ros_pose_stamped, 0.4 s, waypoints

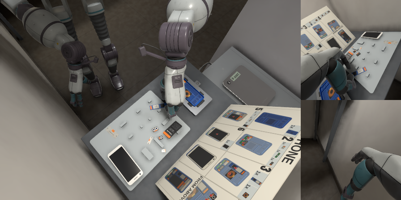R 337 -121 573, 0 1 -100, 82 -57 0, 119, tips 21 -14 152, 30 130 154, 6 130 154. L 646 200 867, -2 -6 -100, -99 11 1, 9, tips 24 -38 133, 26 -79 135, 9 -54 93. Base. Camera 832 25 1482, -33 19 -93, 38 92 5
right_pose: {position: {x: 0.3369, y: -0.1214, z: 0.5726}, orientation: {x: -0.885, y: -0.465, z: -0.002, w: 0.003}}
right_gripper: {position: 0.1190}
right_thumb: {thumb_x: 0.0213, thumb_y: -0.0136, thumb_z: 0.1519}
right_index: {index_x: 0.0299, index_y: 0.1296, index_z: 0.1536}
right_middle: {middle_x: 0.0058, middle_y: 0.1303, middle_z: 0.1545}
left_pose: {position: {x: 0.6463, y: 0.1998, z: 0.8669}, orientation: {x: 0.665, y: -0.746, z: 0.018, w: 0.027}}
left_gripper: {position: 0.0088}
left_thumb: {thumb_x: 0.0244, thumb_y: -0.0376, thumb_z: 0.1329}
left_index: {index_x: 0.0262, index_y: -0.0791, index_z: 0.1351}
left_middle: {middle_x: 0.0085, middle_y: -0.0544, middle_z: 0.0928}
base: {forward: 0.0000, left: 0.0000, turn_left: 0.000}

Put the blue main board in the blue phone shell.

right_pose: {position: {x: 0.3372, y: -0.1213, z: 0.5726}, orientation: {x: -0.885, y: -0.465, z: -0.002, w: 0.003}}
right_thumb: {thumb_x: 0.0212, thumb_y: -0.0135, thumb_z: 0.1519}
right_index: {index_x: 0.0300, index_y: 0.1295, index_z: 0.1536}
right_middle: {middle_x: 0.0057, middle_y: 0.1302, middle_z: 0.1545}
left_pose: {position: {x: 0.6461, y: 0.1952, z: 0.8420}, orientation: {x: 0.665, y: -0.746, z: 0.027, w: 0.034}}
left_thumb: {thumb_x: 0.0242, thumb_y: -0.0374, thumb_z: 0.1328}
left_index: {index_x: 0.0262, index_y: -0.0792, index_z: 0.1350}
left_middle: {middle_x: 0.0078, middle_y: -0.0544, middle_z: 0.0928}
base: {forward: 0.0001, left: -0.0001, turn_left: 0.000}
